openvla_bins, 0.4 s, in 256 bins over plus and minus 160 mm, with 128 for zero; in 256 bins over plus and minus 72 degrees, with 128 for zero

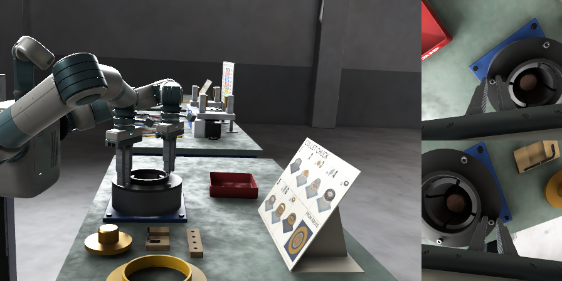R -274 126 1346, -5 98 20, -41 16 -90, 21. L -147 100 1505, -5 98 20, -36 17 -92, 21. Base. Camera 520, 5 -98 -20

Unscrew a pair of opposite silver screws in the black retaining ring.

128 128 128 129 102 122 0 128 128 128 129 102 123 0 128 128 128
